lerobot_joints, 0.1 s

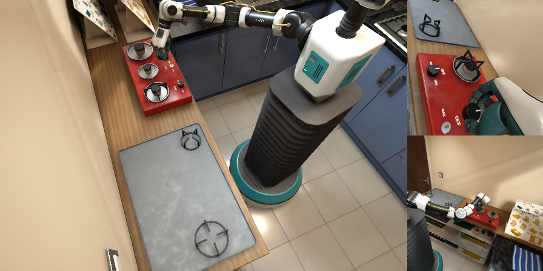R joints 24 67 71 89 -80 -48, 434 -599 1068, 0 0 -100, 86 51 0, 25, tips 16 26 124, 24 66 125, 6 66 125, -10 43 56, -22 42 51. Torso joints 442. Base. Camera 786 341 1975, -26 -41 -87, -84 53 0
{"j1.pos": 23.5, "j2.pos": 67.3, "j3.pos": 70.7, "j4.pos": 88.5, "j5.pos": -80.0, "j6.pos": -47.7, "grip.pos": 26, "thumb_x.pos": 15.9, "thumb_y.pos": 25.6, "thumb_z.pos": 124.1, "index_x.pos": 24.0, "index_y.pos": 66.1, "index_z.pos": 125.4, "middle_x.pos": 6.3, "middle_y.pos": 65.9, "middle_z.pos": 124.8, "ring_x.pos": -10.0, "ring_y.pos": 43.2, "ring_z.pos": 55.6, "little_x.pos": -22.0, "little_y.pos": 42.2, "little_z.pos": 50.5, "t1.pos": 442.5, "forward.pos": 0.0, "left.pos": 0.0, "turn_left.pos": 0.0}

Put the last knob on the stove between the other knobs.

{"j1.pos": 25.6, "j2.pos": 65.9, "j3.pos": 66.4, "j4.pos": 89.9, "j5.pos": -85.1, "j6.pos": -58.0, "grip.pos": 11, "thumb_x.pos": 17.4, "thumb_y.pos": 42.6, "thumb_z.pos": 119.2, "index_x.pos": 22.4, "index_y.pos": 55.2, "index_z.pos": 122.4, "middle_x.pos": 6.0, "middle_y.pos": 59.3, "middle_z.pos": 122.3, "ring_x.pos": -10.1, "ring_y.pos": 43.4, "ring_z.pos": 55.5, "little_x.pos": -21.3, "little_y.pos": 41.3, "little_z.pos": 51.0, "t1.pos": 442.5, "forward.pos": -0.1, "left.pos": 0.0, "turn_left.pos": 0.0}
